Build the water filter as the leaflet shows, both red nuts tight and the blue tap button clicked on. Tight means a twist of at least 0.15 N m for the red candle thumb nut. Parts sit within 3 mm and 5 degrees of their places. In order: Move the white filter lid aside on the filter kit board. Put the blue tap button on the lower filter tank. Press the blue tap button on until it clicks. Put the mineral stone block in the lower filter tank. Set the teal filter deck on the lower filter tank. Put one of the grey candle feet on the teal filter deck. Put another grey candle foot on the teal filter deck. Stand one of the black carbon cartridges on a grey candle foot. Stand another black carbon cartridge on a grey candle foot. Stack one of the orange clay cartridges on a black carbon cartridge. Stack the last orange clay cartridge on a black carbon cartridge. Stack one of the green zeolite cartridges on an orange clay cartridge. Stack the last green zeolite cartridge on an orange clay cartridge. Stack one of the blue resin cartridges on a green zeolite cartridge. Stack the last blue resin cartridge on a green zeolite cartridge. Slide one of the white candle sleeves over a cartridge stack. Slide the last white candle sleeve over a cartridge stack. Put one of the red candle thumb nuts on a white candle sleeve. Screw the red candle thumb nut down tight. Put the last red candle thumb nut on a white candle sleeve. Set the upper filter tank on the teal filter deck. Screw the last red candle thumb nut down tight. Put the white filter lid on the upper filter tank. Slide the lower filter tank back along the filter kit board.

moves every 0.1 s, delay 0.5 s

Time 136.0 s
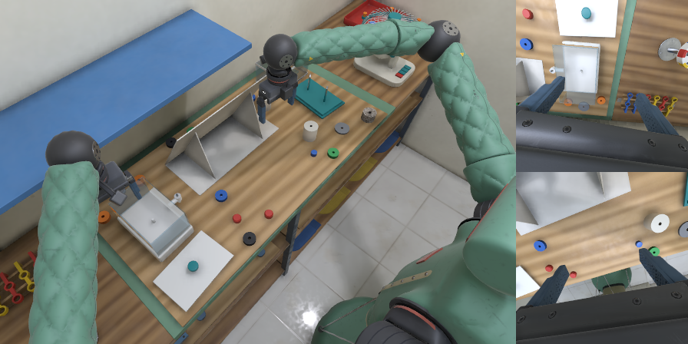C556 R516695435500600500576500565110e637655468 L417681342500600500424500435110e450647221

R502499500 L502498500
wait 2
Re494501500 Le498497506
R501499499e494500501 Le497495506
Re494499501 Le497494506
Re494498501 Le497493506
Re495497502 L501500499e497493506
Re495496502 Le496491505
Re495496502 Le496490505
Re494495502 Le496489506
Re494495502 Le496488506
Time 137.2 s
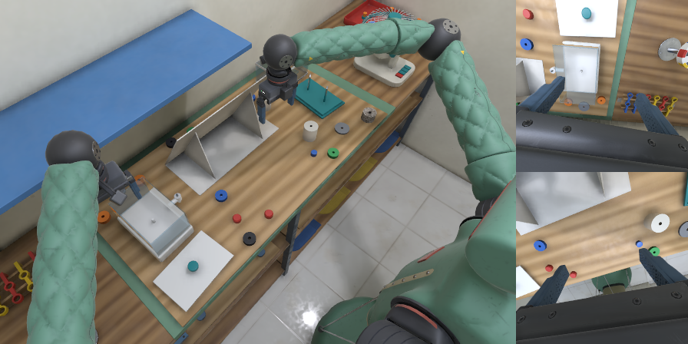C556 R516695435500600500576500565110e637654468 L417681342500600500424500435110e450645221

Re495494502 Le496487506
Re495493502 Le496486506
R502500500e494493502 Le496485506
Re494493502 L502499500e496485506
Re494493502 Le496486506
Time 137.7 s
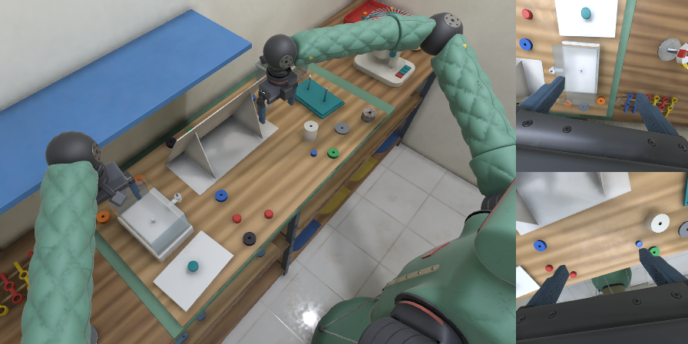C556 R516695435500600500576500565110e637650469 L417682342500600500424500435110e449641220

Re494493502 Le496486507
Re494493502 Le496486507
Re494493502 Le496486507
Re494493502 Le496485507
Re494493501 Le496484508
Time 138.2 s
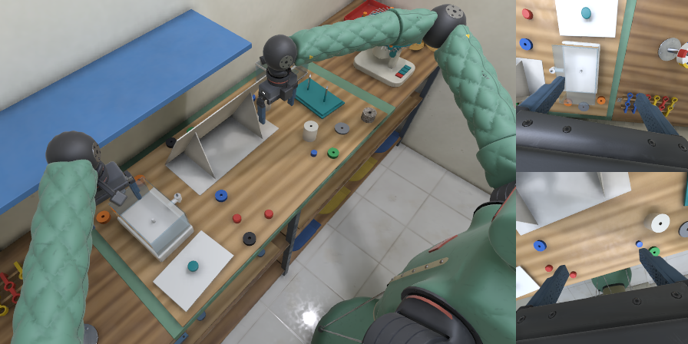C556 R515695435500600500576500565110e637645471 L417682342500600500424500435110e449634219

Re494493501 Le496485508
Re493494501 Le496486508
Re493493501 Le496485508
Re493493501 Le496484508
R502498500e493493501 Le496484509
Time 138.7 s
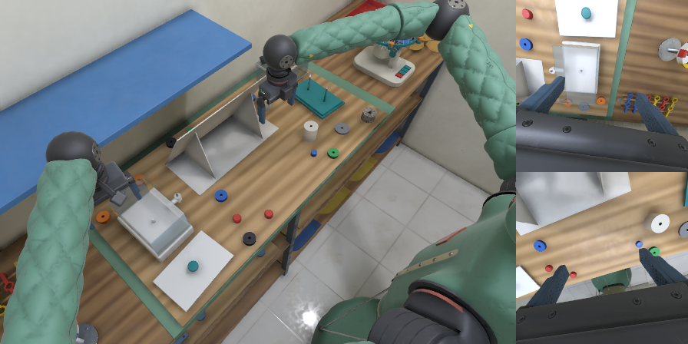C556 R515695435500600500576500565110e637639472 L417682342500600500424500435110e448627218

Re493493501 Le496484509
Re493492501 Le496484509
Re493493500 Le496484509
Re493494500 Le496485510
Re493495500 L502497500e496486510
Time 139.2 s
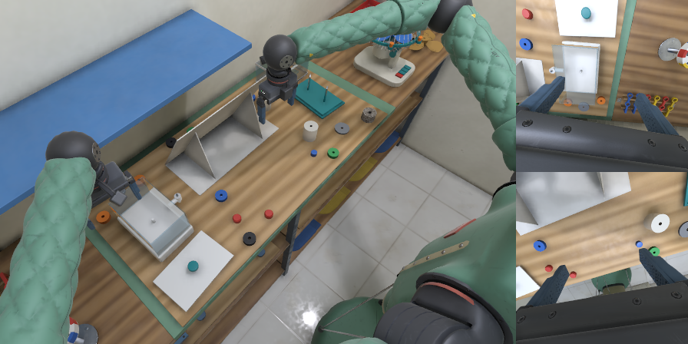C556 R516695435500600500576500565110e637634472 L417682342500600500424500435110e447620218

Re493494500 Le496486510
Re493494500 Le496485510
Re493494500 Le496485510
Re493496500 L502498499e496486510
R502498499e493498500 Le496490510
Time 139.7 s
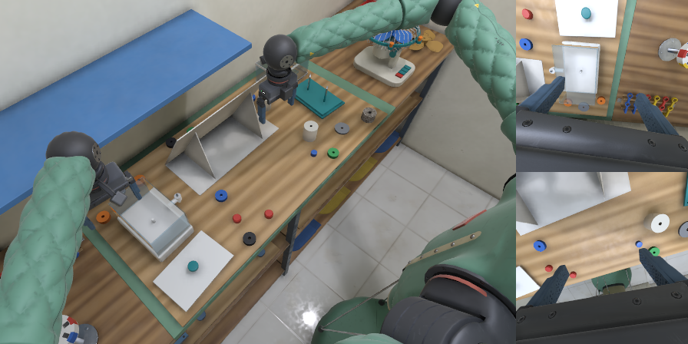C556 R516695435500600500576500565110e636628473 L417682342500600500424500435110e446612218

Re492500499
R501498500
hold
Re494501499 Le497496510
hold
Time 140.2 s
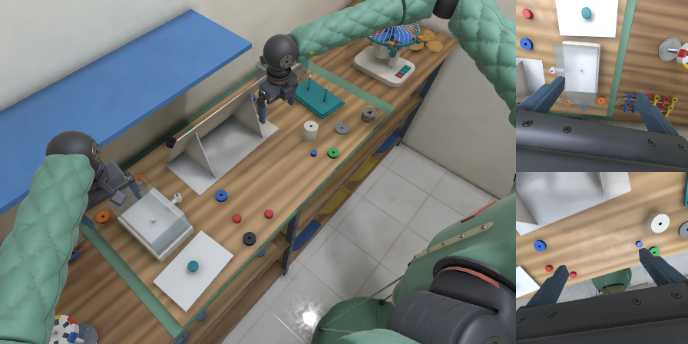C556 R516695435500600500576500565110e636623473 L417682342500600500424500435110e445606219

hold
hold
hold
R502497500 L502498500500500500460
R504492501500501500500 L506500499500500500460
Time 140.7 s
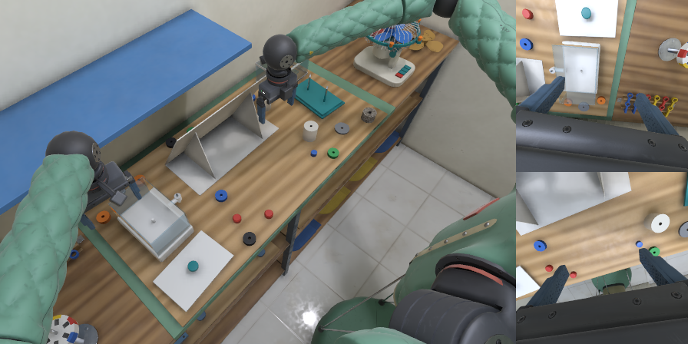C556 R515695435500600500576500565110e635622473 L417682342500600500424500435110e445604219

R507486502499504500500 L511503497500500500460e497509503
R511480505498510499500 L518512494500500500460e496520500
R515477508497515498500 L524522493500500500472e496525497
R515477511496518497500 L530531492e496528497
R514481512495519497500 L533535491e497525497
R511483512495519498500 L534538491e497520501
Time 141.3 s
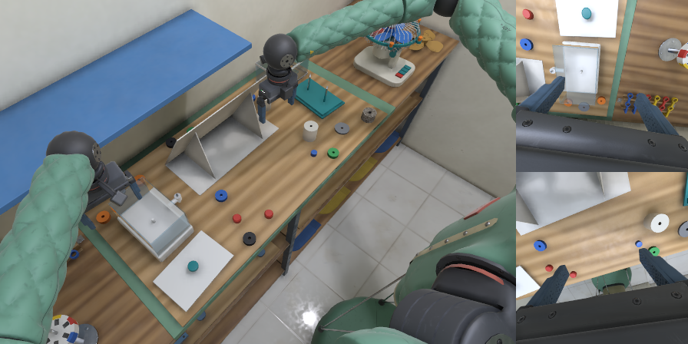C556 R516694436500600500576500565110e636622474 L417682342500600500424500435102e445604219

R509484513495519499500 L533539492e497514504
R507486514496518499500 L531540493e496510508
R505489515496518499500 L529543494e495510511
R502489515495519499500 L527544494e495511512
R500492516495519499500 L525545492e495512512
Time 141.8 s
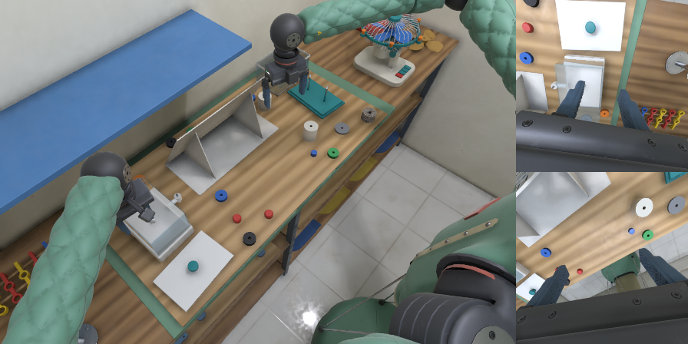C556 R522684440503600494590500543110e643618474 L430695338500600500424500435052e444616214

R499493515495518500500 L522540492e496519508
R498492515495519501500 L520536492
R498496515495519501500 L513527494
R497495516495519501500 L507516497
R497496515496519501500 L503506500
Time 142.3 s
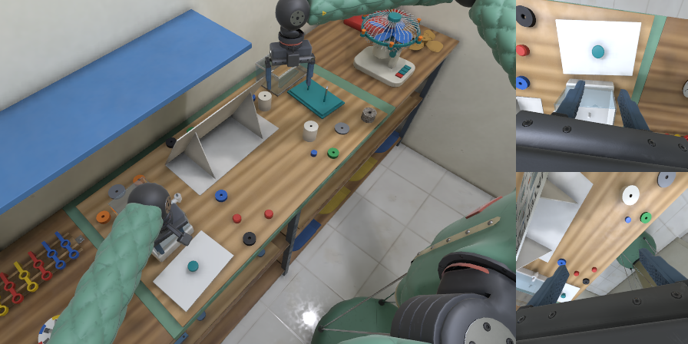C556 R524678448501599484600500510110e649616475 L445718335500600500424500435052e444623214

R496496516496519502500e499502500 L502501500500500501500
R495497515496519503500
R495497515495519503500
R495497515496518503500
R495497516496519503500
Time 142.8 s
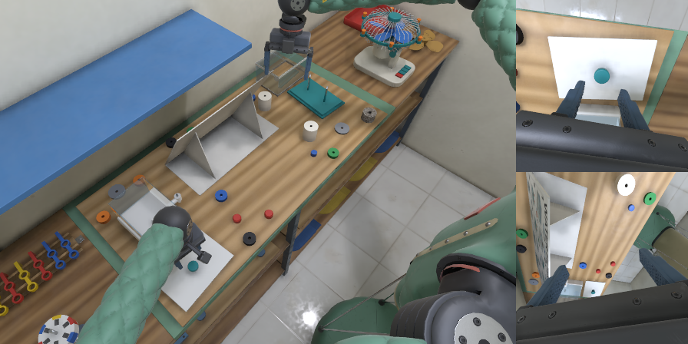C556 R522675456494597476597500476110e653618475 L453735332500600500424500435052e443630215

R494498516496519503500
R494498517496519503500
R494498517497519504500
R494498517498519504500
R495498517498518504500e501501500
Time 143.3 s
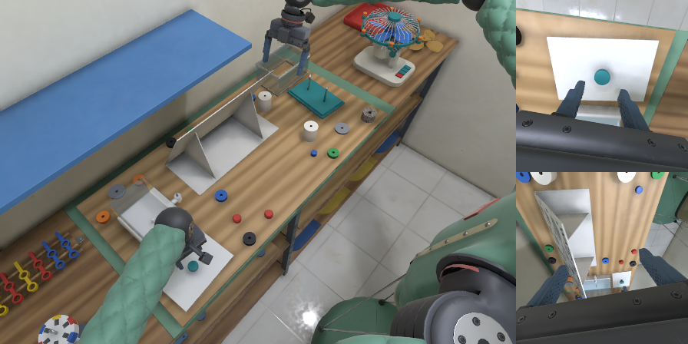C556 R519674464482594472583500444110e657619476 L453736332500600500424500435052e443630216

R494498518497518505500
R494498520498519505500
R494499521498519505500
R493498521499519505500
R493499522499519505500
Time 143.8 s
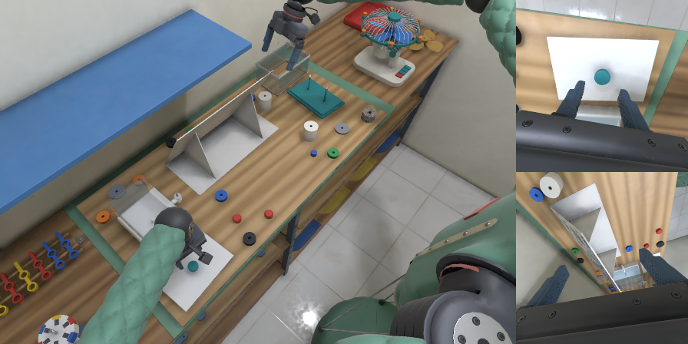C556 R515674473467591476559500419110e660621476 L453736332500600500424500435052e443630216

R492498524499519505500
R492499526499519505500
R492499527500518505500e490498500
R492500529501517505500
R493499525501511503500
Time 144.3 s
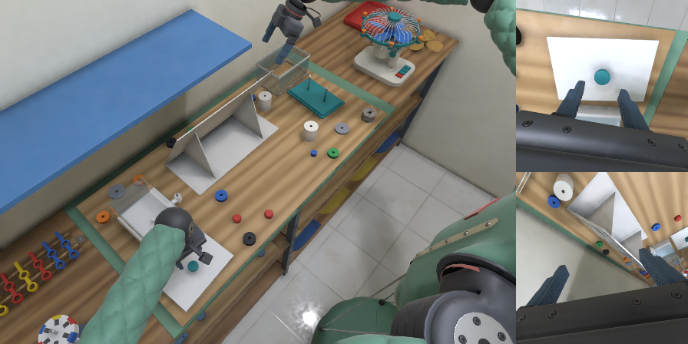C556 R511674483453587486529500404110e663621476 L453736332500600500424500435052e443630216

R495501518
R498499510500501501500
hold
hold
hold
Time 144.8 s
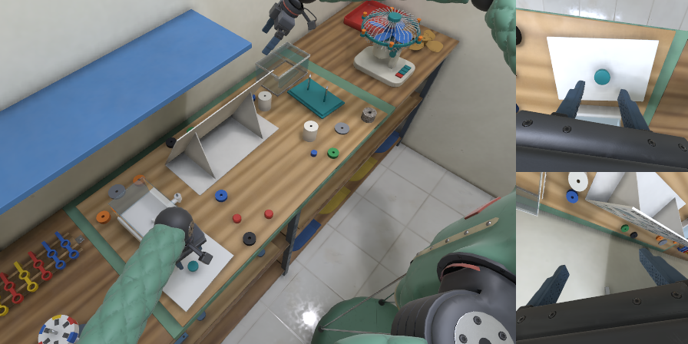C556 R506674497443582502496500400110e663619476 L453736332500600500424500435052e443630216

hold
R501499500
R502499500 L502498500
R502498500 L502497500
hold
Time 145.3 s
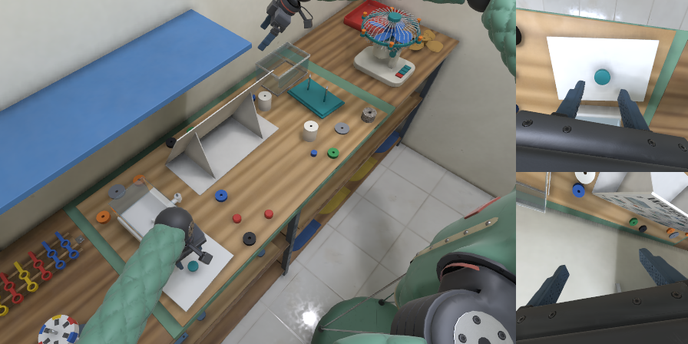C556 R504674502442582504492500400110e661620476 L453736332500600500424500435052e443630216

hold
hold
L501503499
L501509499
L501518499
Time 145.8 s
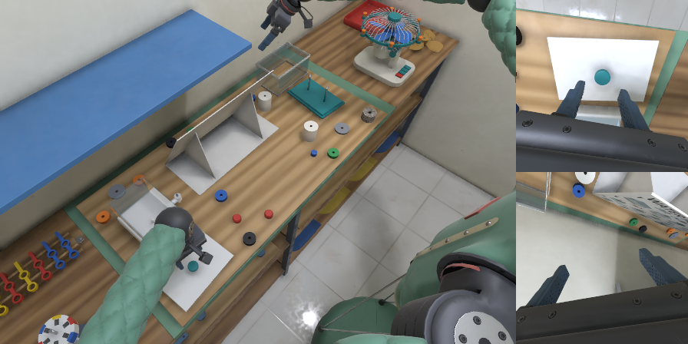C556 R504674502442582504492500400110e661620476 L453736332500600500424500435052e443630216

L501525499
L501527499e496514515
L502524500e496516513
L501517500e497514510
L501511499e497508510
L502505499e497503509
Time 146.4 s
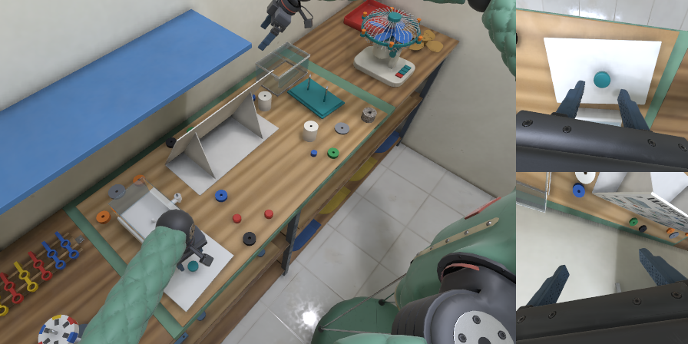C556 R504674502442582504492500400110e661620476 L453740331500600500424500435052e442631217

Le497501510
hold
L501498500500500500467
hold
hold
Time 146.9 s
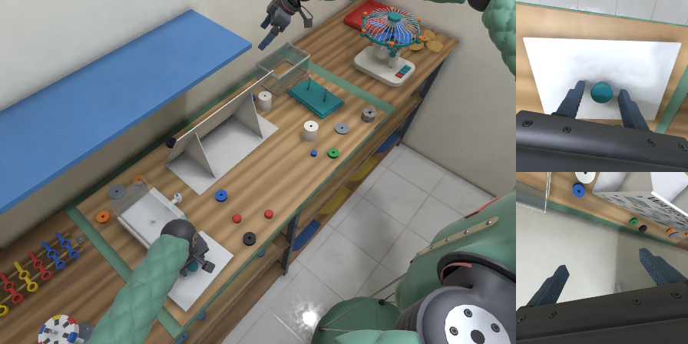C556 R504674502442582504492500400110e661620476 L453751331500600500424500435052e442637220

hold
hold
hold
hold
hold
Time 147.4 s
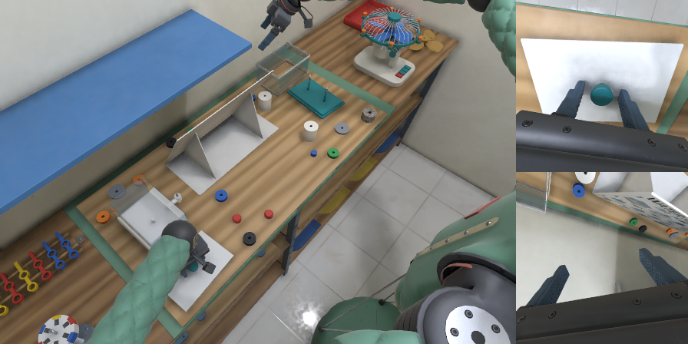C556 R504674502442582504492500400110e661620476 L453752331500600500424500435047e441637220

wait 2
L501492500
L503484502
L511475508
L520471516
L530474526
L537480534e488496546
L540487539e487497555
L540490542e488497559
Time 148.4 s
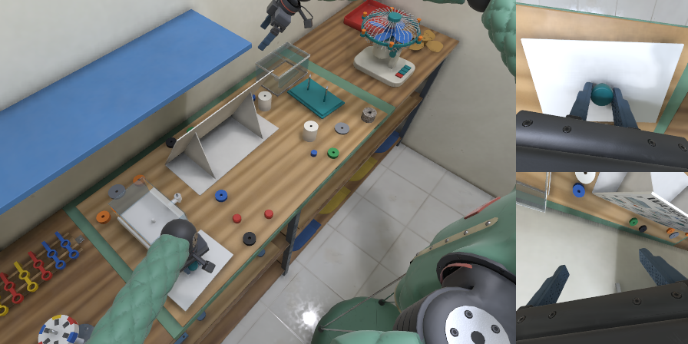C556 R504674502442582504492500400110e661620476 L453749332500600500424500435031e442636219

L537494542e491501561
L536493544e493499564
L532494546e496502564
L529494549e499502566
L525494551e502504564
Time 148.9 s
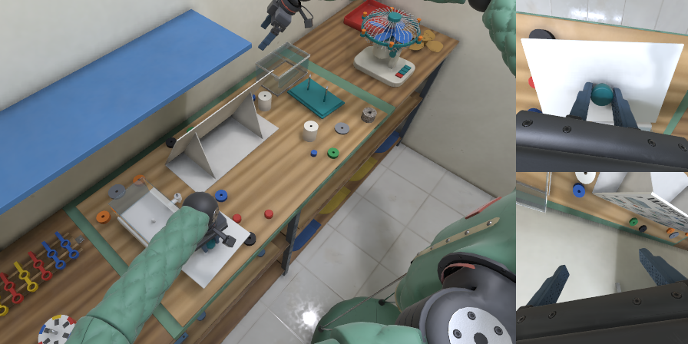C556 R504674502442582504492500400110e661620476 L468739346500600500424499435031e438633234

L522495552e505502564
L521496551
L521496552
L524499550e513508559
L527502549e516509560
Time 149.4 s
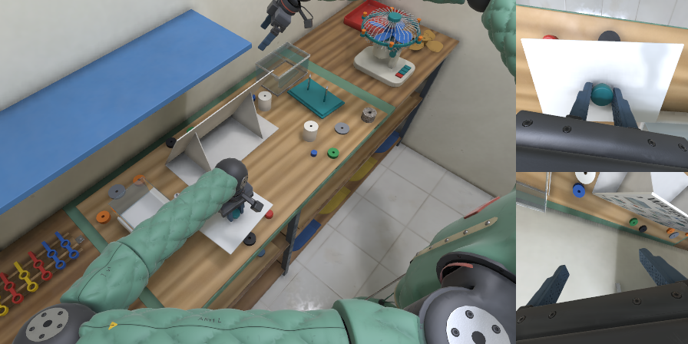C556 R504674502442582504492500400110e661620476 L485736370500600499424499435031e435633264

L529505546e518511557
L529511543e520516554
L526519536e520520547
L522525527e519523539
L513523514e513521524
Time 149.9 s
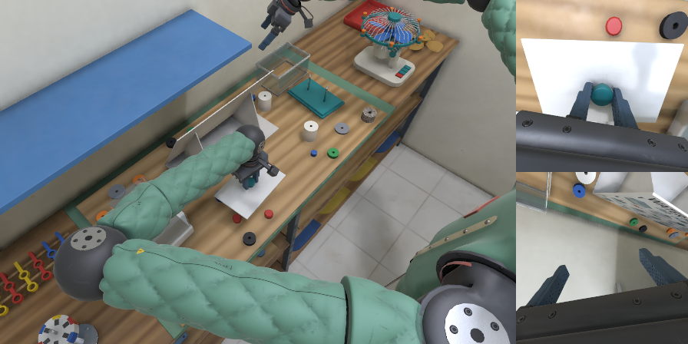C556 R504674503442582504492500400110e661620476 L496736397500600499424499435031e439634295

R500498497 L505517505e508518513
L501511500e504512506
L500507498e503510504
L500505498e503509504
L500505499500500500515e503506505
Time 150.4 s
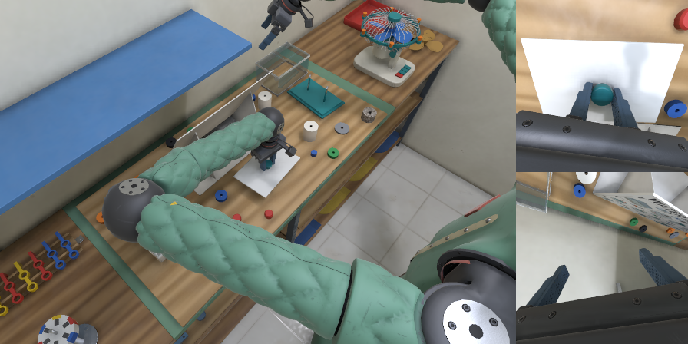C556 R505674503442581504492500400110e661620476 L510744419500600499424499435031e448641319

L500503499e503505505
hold
hold
hold
hold
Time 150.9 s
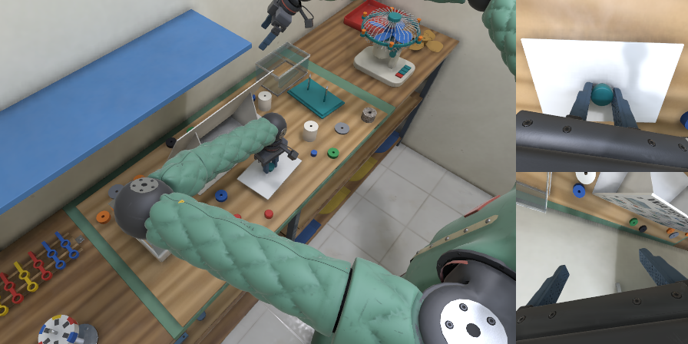C556 R505674503442582504492500400110e662620476 L512751421500600500424500435031e450645322

hold
hold
hold
hold
L499499498
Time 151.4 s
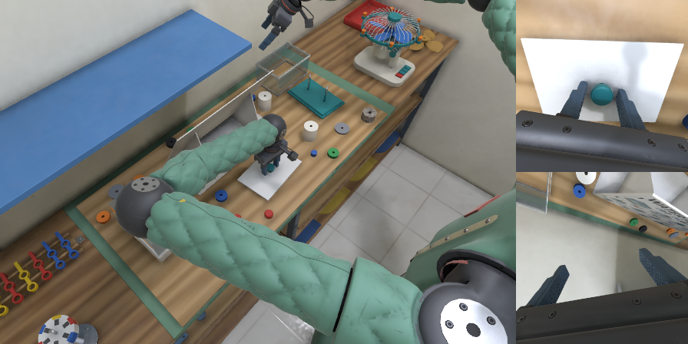C556 R505674503442582504492500400110e661620476 L512752421500600500424500435046e450646322

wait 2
L500498498
hold
R501498498500500500460 L500497499
R503496494500500499460 L500492499
R506495487500499499460 L500485498
R512496476500494498461 L498476495501501500500
R519499468500490497500 L494469491500503500488
R522502462501486495500e507503500 L486466482500507500500e490481481
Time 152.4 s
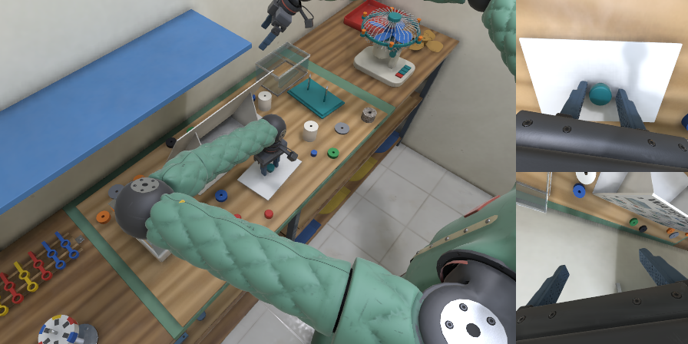C556 R505674503442582504492500400110e661620476 L511752420500600500424500435046e450646322

R524504460501483494500e505503500 L477465472500512500500e486479469
R522505462501482493500e502504500 L471470466500516500500e485482463
R520508465500482493500e498508501 L470474465500518500500e485487462
R519509467501482493500e497507501 L470477467500519500500e488488462
R519509470502482494500e496505501 L472479469499518500500e491490465
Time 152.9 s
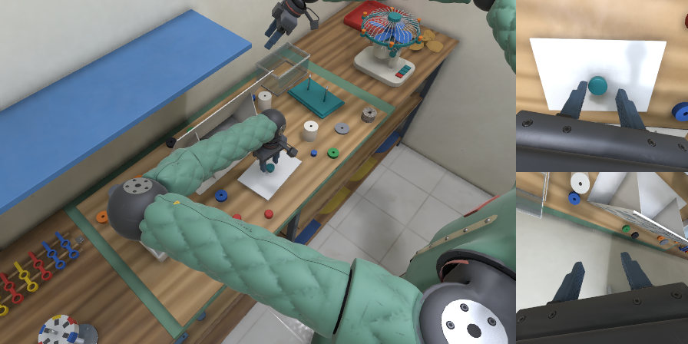C556 R510674495444583500500500400047e666620476 L510743419500600500423500436046e448641319

R519510472502482494500e495506501 L474482470499518500500e493492467
R518511473502482494500e493506501 L474481472500519500500e493491466
R517514474503482494500e491506501 L474481472500519500500e494492467
R516516476503482495500e489506501 L474481473499519500500e495493468
R514518479503482495500 L473482475499519500500e497494472
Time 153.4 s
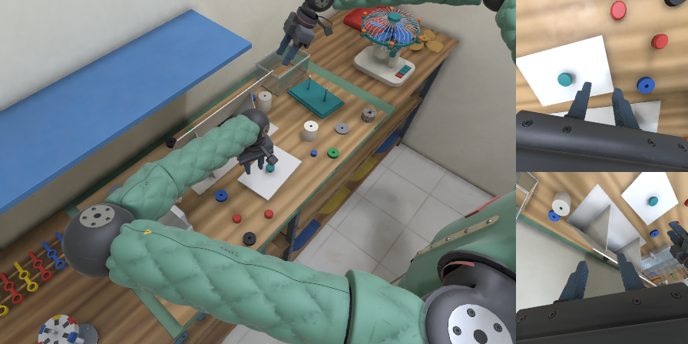C556 R521678476457589486531500405046e672620476 L496728403500600501408500460034e440630298

R514521481504482495500 L472482476500519500500e498495471
R512522484505482495500 L471484476500519500500e498496469
R512525486505482495500 L471486475500519501500e499498470
R511524488505482496500 L469487475500519501500e500498471
R512526490505482496500 L468491473500518500500e501501471
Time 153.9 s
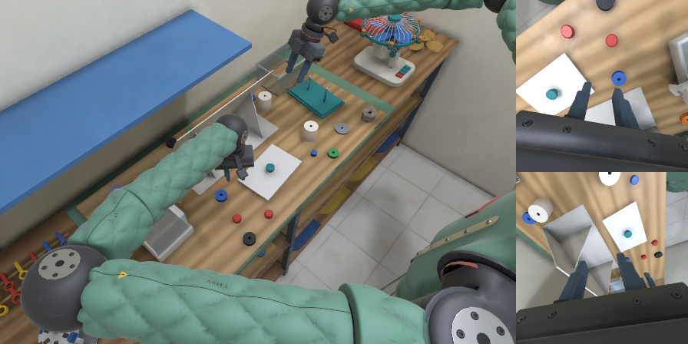C556 R530685463471593479559501420046e673621476 L483719389500600500400500493034e436624277

R513527491505482497500 L466493471500519500500e502502470
R512526490505483497500 L466496470500519500500
R513528490506482498500 L463499467499518501500
R513528490506482498500 L461502464499517501500
R515529489506482498500 L464505466500514500500e505505472
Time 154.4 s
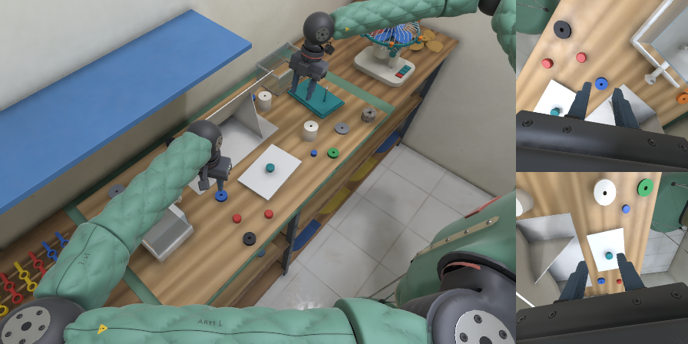C556 R536698455486597480582500443046e669624476 L467712376500600501404500528034e435621258

R515531488506482499500e491510501 L469507470500511500500
R517534488506483499500 L478507479e502505489
R518535487506483500500 L489507488
R518540487506485500500e493516500 L497507495
R516535488505488500500
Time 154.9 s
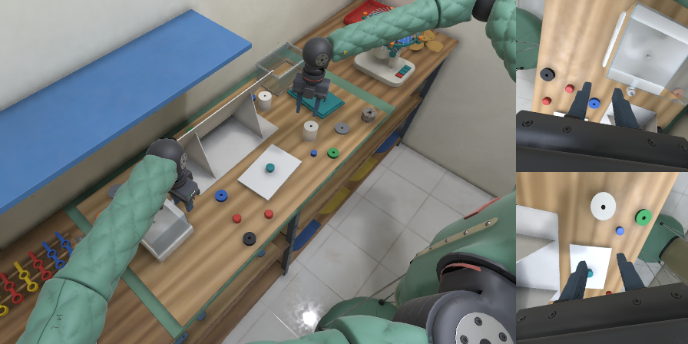C556 R542713450496599487596500473046e667628476 L447711360500600500418500558034e437623237

R512528491503493500500
R507518494
R503508497
hold
hold
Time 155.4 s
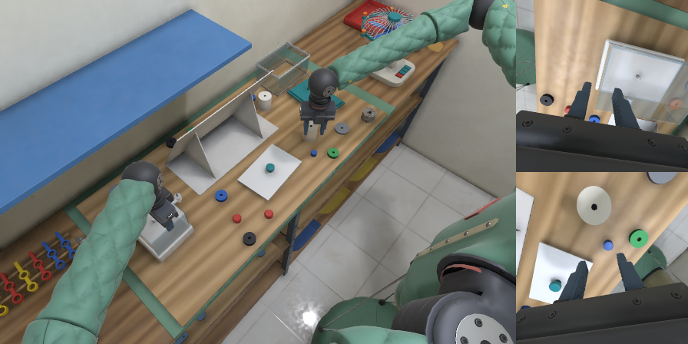C556 R550732443500600498600500504046e666634476 L437715350500600500424500565034e439625227

hold
hold
hold
R502498500 L503497501
hold
hold
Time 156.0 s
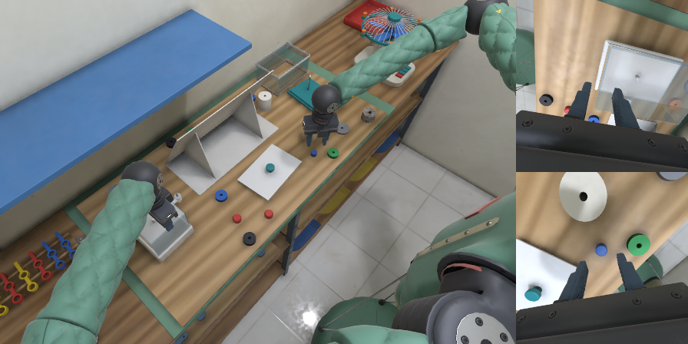C556 R553741441500600500600500510046e665638476 L437715350500600500424500565034e439625227

hold
L501503500
R502500500 L501508500
R501506500 L502516500
R501514500 L502523500
R501524500 L502525500
R501531500 L502522500
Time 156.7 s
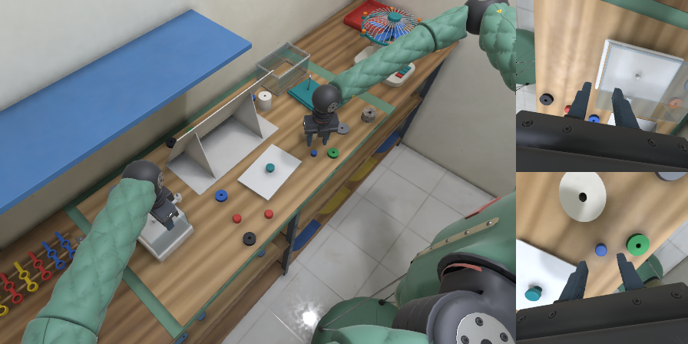C556 R554740441500600500600500510046e665638476 L437715350500600500424500565034e439625228

R501527500 L502515499
R502517499e490510499 L501509499
R502507499500500501500e494503500
L502500499e498499510
hold
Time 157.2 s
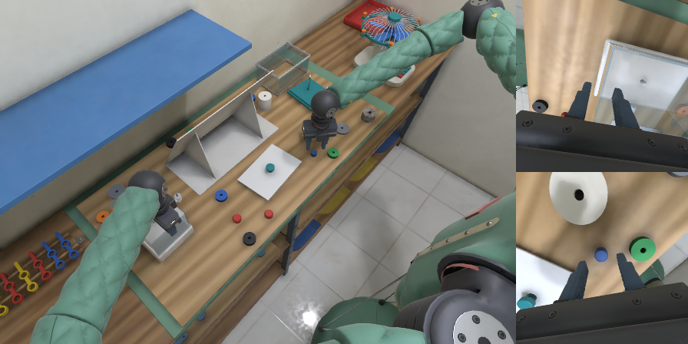C556 R553748441500600500600500510046e664641476 L437726350500600500424500565034e439628230

R501498500500500500467 L501498500500500500466
R501499501
hold
hold
R501499499 L502498500
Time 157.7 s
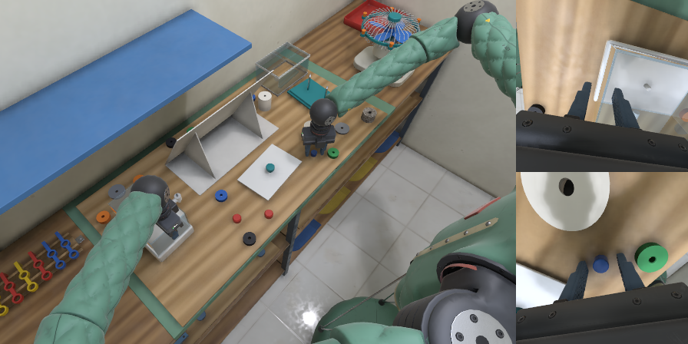C556 R554755441500600500600500510046e662645476 L437730350500600500424500565034e438630231

hold
hold
hold
hold
hold
